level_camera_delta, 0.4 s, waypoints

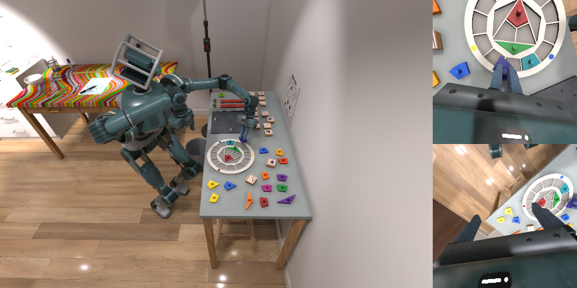R -176 684 764, 0 100 0, 53 0 85, 110. L 116 888 962, -21 92 -33, -79 5 62, 12. Base. Camera 967, -3 70 71, 100 4 0

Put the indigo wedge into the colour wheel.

R500500500 L417500485497551496488 B500500500
